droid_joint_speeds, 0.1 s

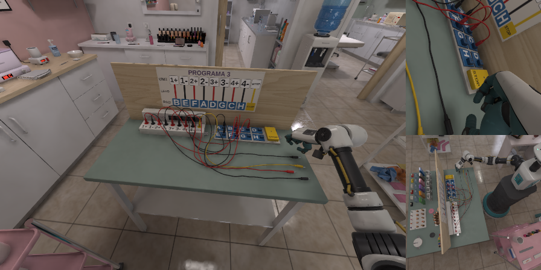R joints 33 45 87 56 -69 -38, 586 -483 59, 23 -19 -96, 85 51 10, 10, tips 17 29 106, 17 65 108, 7 43 74, -10 40 66, -21 39 60. Torso joints 244. Base. Head -6 35. Camera 141 -14 567, 74 -8 -67, -10 -99 1

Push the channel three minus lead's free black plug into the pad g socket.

[-0.20, 0.11, 0.05, 0.07, 0.06, -0.41, 0.89, 0.000, 0.000, 0.000, 0.000, 0.000, 0.000, 0.000, 0.000, 0.000, 0.000, 0.000, 0.000, 0.000, 0.000, 0.000, 0.000, 0.000, 0.000, 0.00, 0.00, 0.00]
